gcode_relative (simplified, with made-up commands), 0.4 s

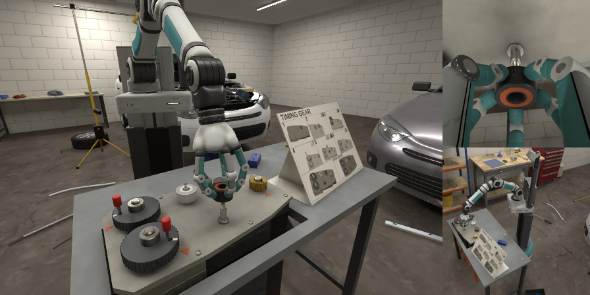R 720 262 139, 23 9 -97, 60 77 21, 41, tips 0 -28 146, 27 -9 146, 16 23 146, -17 24 145, -27 -9 146. Base. Camera 1139 197 385, -93 14 -33, 16 99 -2

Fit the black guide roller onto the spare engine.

G91 G1 X-0.6 Y0.7 Z-4.8 A-0.6 B0.5 C0.0 S26.0
